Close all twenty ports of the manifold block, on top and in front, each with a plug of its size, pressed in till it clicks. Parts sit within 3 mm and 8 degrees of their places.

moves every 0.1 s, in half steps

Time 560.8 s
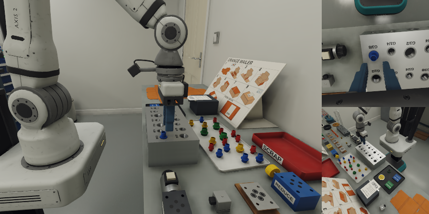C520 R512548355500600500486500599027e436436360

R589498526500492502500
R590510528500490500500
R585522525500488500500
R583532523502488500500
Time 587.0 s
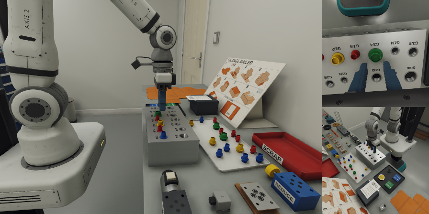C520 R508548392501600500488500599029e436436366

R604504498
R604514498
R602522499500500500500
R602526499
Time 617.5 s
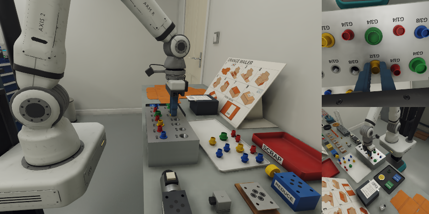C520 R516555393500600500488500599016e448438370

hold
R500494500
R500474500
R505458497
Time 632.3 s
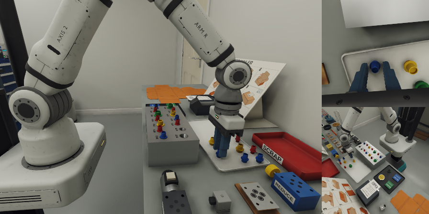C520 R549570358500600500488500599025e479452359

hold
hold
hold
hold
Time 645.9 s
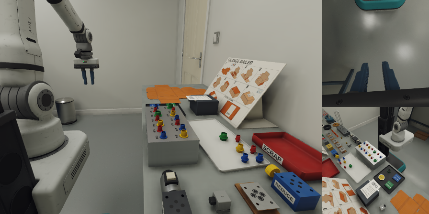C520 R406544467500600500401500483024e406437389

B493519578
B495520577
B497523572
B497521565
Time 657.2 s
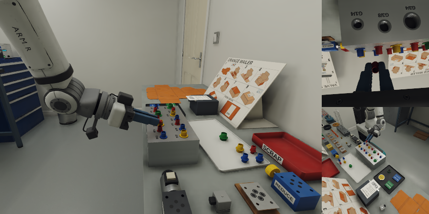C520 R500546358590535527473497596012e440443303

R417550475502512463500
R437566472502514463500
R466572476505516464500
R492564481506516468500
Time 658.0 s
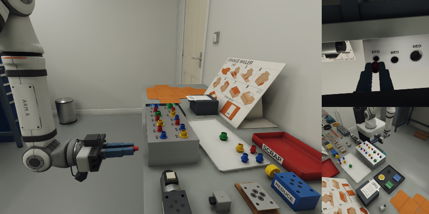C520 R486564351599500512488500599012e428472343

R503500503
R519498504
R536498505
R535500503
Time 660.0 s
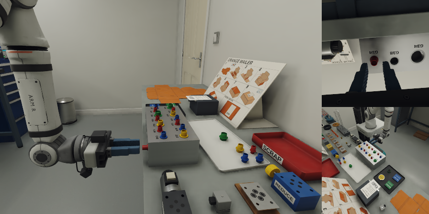C520 R490560353599505514486500599027e432465337

R528414504502492536500
R547418502502494536500
R562432495502494536500
R571448487502492536500
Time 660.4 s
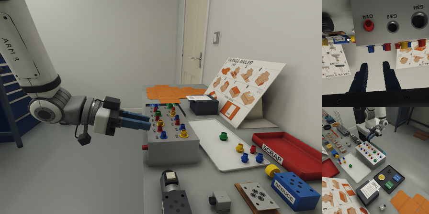C520 R499544353593531519482495598027e439442302

R575474480504490536500
R574500474503490534500
R571524471501492535500
R567540467501494535500
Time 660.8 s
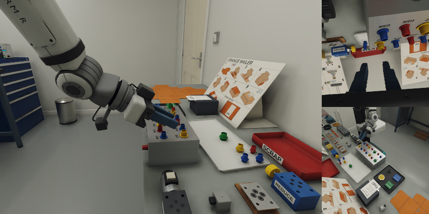C520 R514541348582551525478489597027e443437283

R564552464502494536500
R564558462502492536500
R565558462502492536500
R565554462501494535500
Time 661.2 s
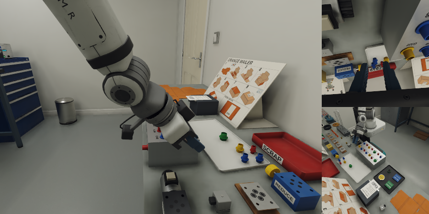C520 R528552341564571529476482595027e453438283

R557538468500496529500
R546524478499496523500
R539518483498496519500
R544518485498496519500
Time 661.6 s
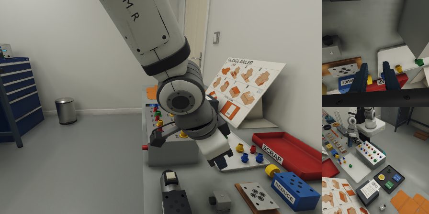C520 R541560335546583531476478595027e464441284

R557514490493498524500
R571512495490498529500
R576506511484500532500
R574500531480502533500
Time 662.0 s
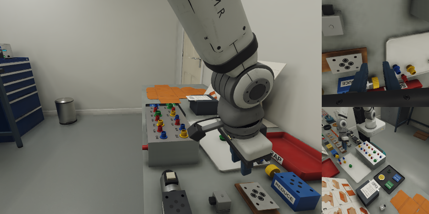C520 R555563334527593525479480596027e478448288

R560502553478504529500
R545506566477506527500
R527508570475506526500
R513508563477506525500
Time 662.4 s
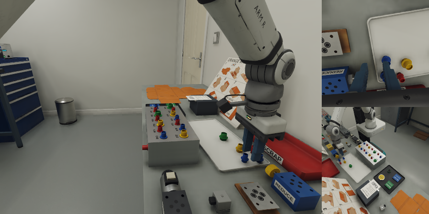C520 R566564347507600506486495599027e493462301

R504506540485504515500
hold
hold
hold
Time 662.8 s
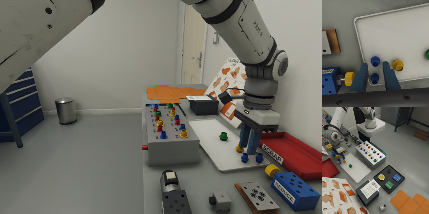C520 R566564352500600499488501599027e496468306

R502516500
R500532500
R500532500
R500518500
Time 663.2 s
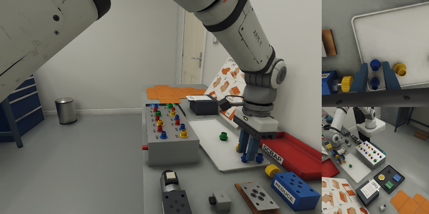C520 R566569352500600500488500599027e498470307

R500508500
hold
hold
R500500500500500500473
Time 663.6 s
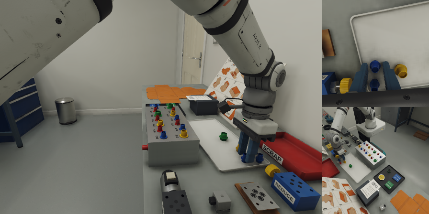C520 R566570352500600500488500599027e498470307

hold
hold
hold
hold
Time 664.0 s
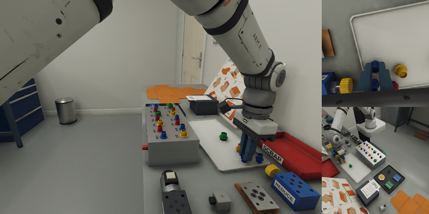C520 R566571352500600500488500599012e498470307

hold
R498494498502498500500
R498472498507498492500
R493446497511498485500
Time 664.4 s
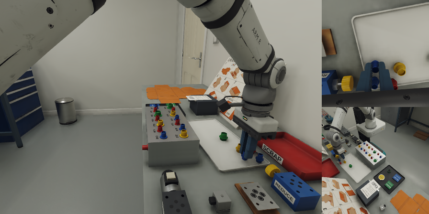C520 R566567352504600503487497599012e496468306

R485428495516496480500
R478426490517496476500
R473434487519496474500
R468446486521496473500
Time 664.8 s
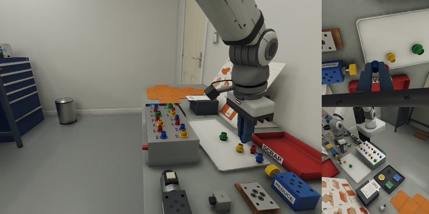C520 R561552350522596517482486597012e483453297

R468466484520496471500
R466484485520494469500
R461500492520494469500
R455508499520496467500
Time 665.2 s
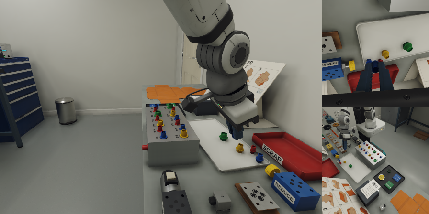C520 R554549347539587531475477594012e469444288

R447510509518498468500
R440506515514500468500
R431496521511502467500
R422486527511504465500
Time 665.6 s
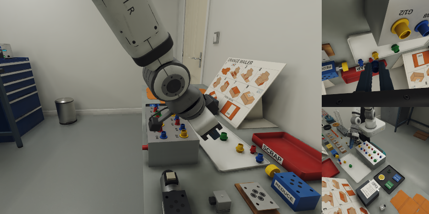C520 R538550351561568541469473591012e460440286

R416476528509506463500
R416472528507508464500
R412478527503510465500
R409490525499510467500
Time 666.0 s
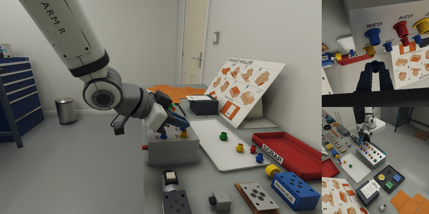C520 R519545356579548539468478592012e450439290

R405498522497510468500
R402502521497512468500
R402510521497514466500
R404520518495514466500
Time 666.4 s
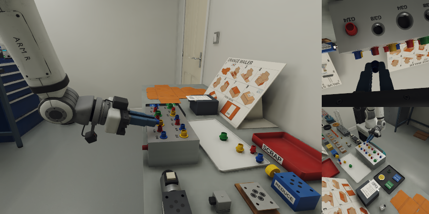C520 R498547360591528530473488595012e441444306

R415536514495514466500
R431550511493516467500
R459562509493518469500
R485564505494520471500
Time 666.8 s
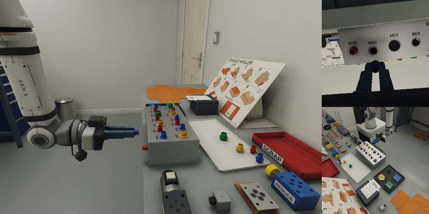C520 R485558362598506517483497599012e429461332

R500544500496514480500
hold
R502500498
hold
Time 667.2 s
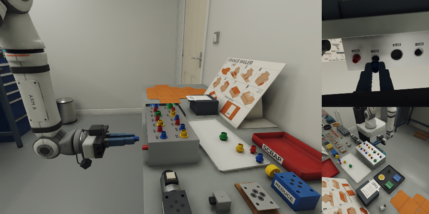C520 R485562362599500512488500599012e428471342

hold
hold
hold
R502498502
hold
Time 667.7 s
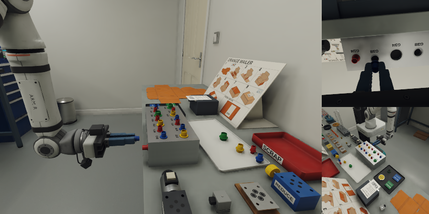C520 R485562362599500512488500599012e428471342

hold
hold
R516498501
R533498501
R535500501
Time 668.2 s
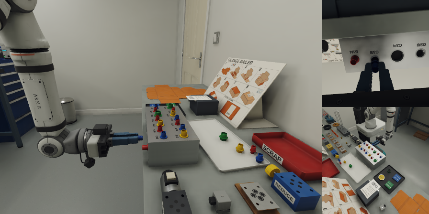C520 R489562362599500512488500599012e431470341

R525500503
R525500503
R527500502
R523500501
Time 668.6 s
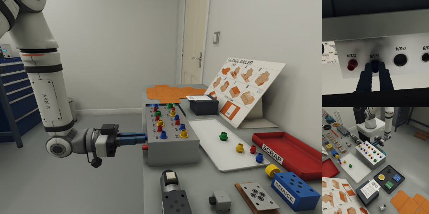C520 R494562363599500512488500599012e436470342

hold
hold
R508498500
R504498501500500500510
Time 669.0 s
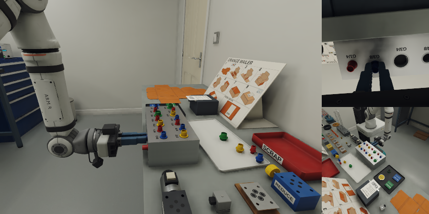C520 R494562363599500513487500599012e436470342

R502498502
hold
hold
R502500500
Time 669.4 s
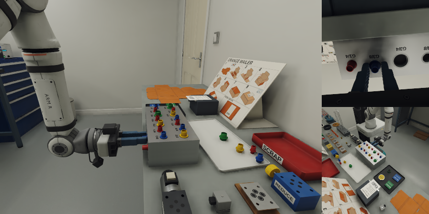C520 R494561363599500513487500599022e436470342

hold
R496500499
R477500497
R460492494500498502512
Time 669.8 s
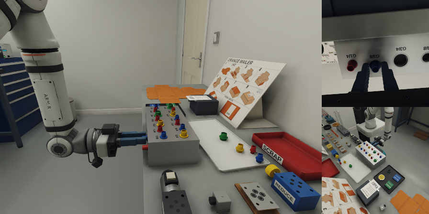C520 R493562363599500513487500599022e434470342

R475456487502492512500
R506424478503484524500
R548424478505480532500
R579446487507478533500
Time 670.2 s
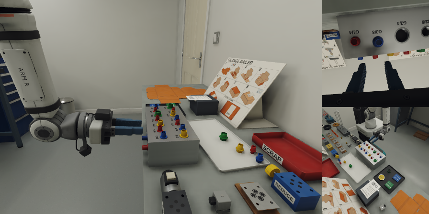C520 R493549359596515523478495597034e436452321

R599470493507480533500
R602486489505480534500
R602502480503482534500
R601512473501484535500
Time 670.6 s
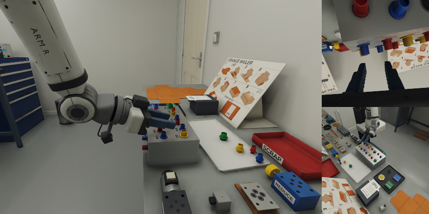C520 R515545357585536538466484593034e449441298

R602518478500484537500
R604522488500486537500
R604522500496490538500
R601520513494494538500
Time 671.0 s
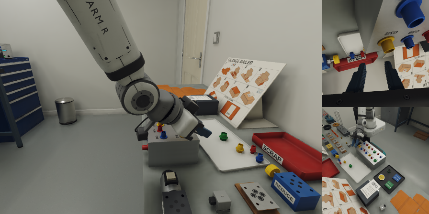C520 R535549354570555545462477589034e459441290

R594514521491496535500
R587510527489498533500
R573504536486500532500
R556500543486504530500
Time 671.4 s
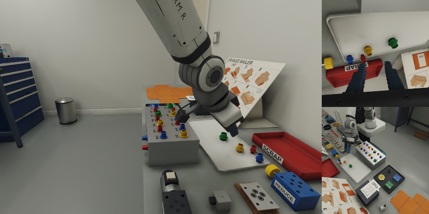C520 R557551361550577540467474591034e472447294

R541500549481506528500
R524506556482506530500
R510514555480506533500
R503522551480506531500
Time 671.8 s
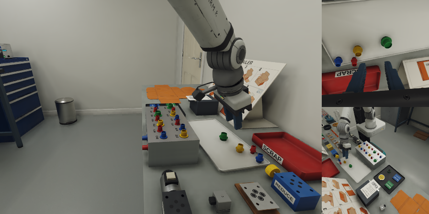C520 R563553372532591526477481595034e482456305

R499528543480506531500
R497534535478506531500
R498538529478508531500
R495540526478508531500
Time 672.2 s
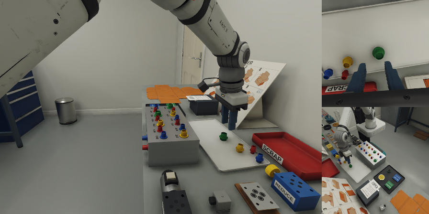C520 R562560380511599509485493599034e492471317

R495532517483506524500
R497516507490502512500
hold
hold
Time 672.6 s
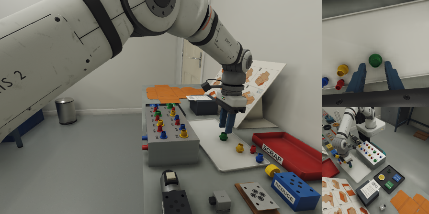C520 R562564382500600499488500599034e497481322

R500500500
hold
R500500500
R500514500
R500532500
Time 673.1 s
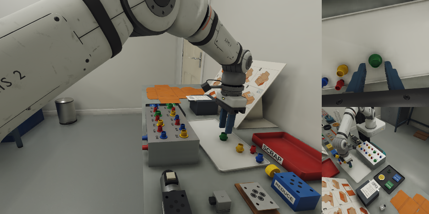C520 R562565383500600500488500599034e497482322

R498532500
R498522500
hold
hold
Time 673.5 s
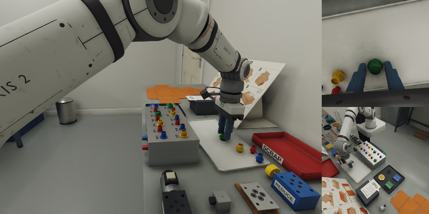C520 R562570383500600500488500599034e497483323

R502500500502500500467
hold
hold
hold
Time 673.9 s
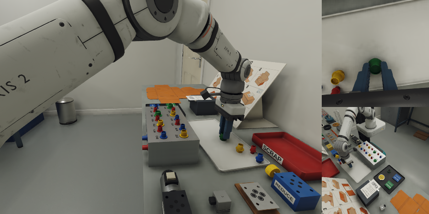C520 R562570383500600501488499599019e497483323

hold
hold
R498498498
R489488496505500493500
R476476495511500485500
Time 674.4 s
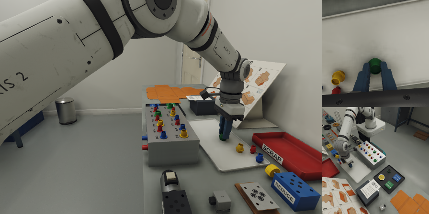C520 R561570382502600502487498599018e496480322

R452458496517498476500
R432446498520498471500
R425438485522498471500
R431442465522498471500
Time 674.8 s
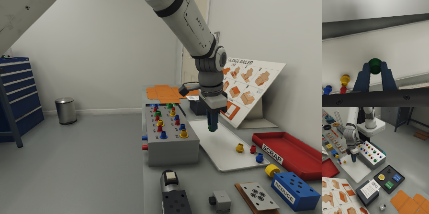C520 R550561381519597515485488598018e480459312

R450450437522496471500
R466458417522496471500
R481468402522496471500
R487478401522496471500
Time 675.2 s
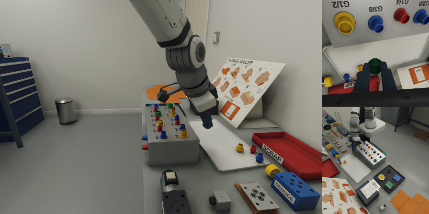C520 R540550364541584534477473594018e464444293

R491488426516498478500
R492496461508500488500
R490500484505498495500
R488498484505500493500
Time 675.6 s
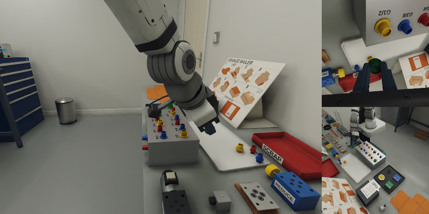C520 R538548353550576542473467590018e458440285

R492498479502502491500
R492498479502502491500
R490498480502500491500
R490498480503500493500
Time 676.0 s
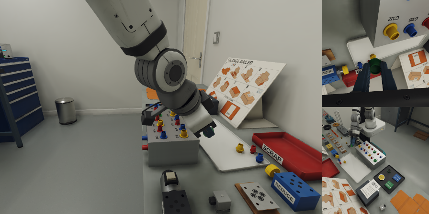C520 R536548348555571544471467590018e455439282

R486496483504500491500
R470492492510500481500
R450488506514502470500
R439486541513504465500
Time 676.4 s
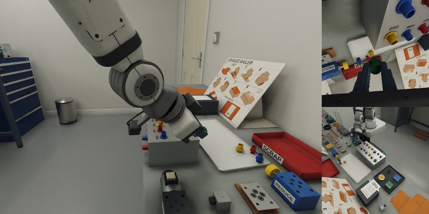C520 R529546347564560549467465587018e451437281

R438488572511504463500
R430496576507508464500
R420502564502512463500
R407502544498516464500
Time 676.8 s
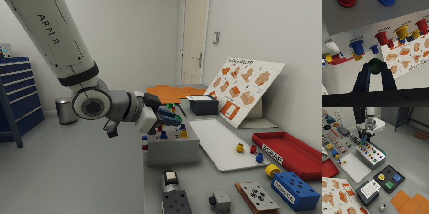C520 R516545360578540548463468587018e449441296

R400500529495518464500
R401508523493518467500
R406526528489520470500
R423550533488522470500
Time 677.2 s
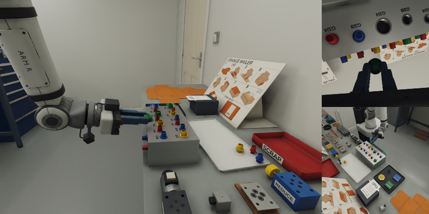C520 R492548367593518533470483594018e436450318

R440568533486524472500
R469572529484524475500
R490562522485524477500
R501536512491514488500
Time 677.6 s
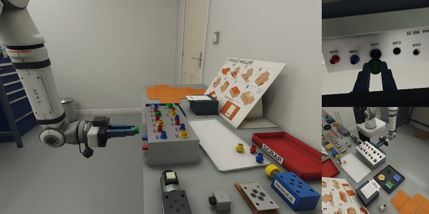C520 R484562373599501514486499599018e427472342

R501512504497504497500
hold
hold
R521498502
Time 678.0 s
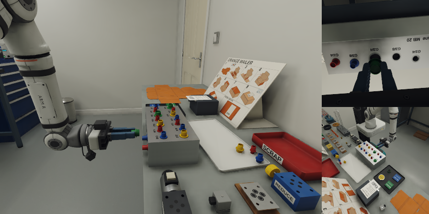C520 R484564374599500512488500599018e427474344

R537496502
R535496503
R525498503
R525500503
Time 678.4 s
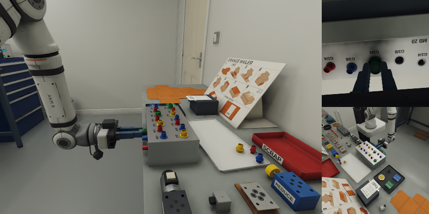C520 R490563374599500512488500599018e433474344

R529500504
R525500503
hold
hold
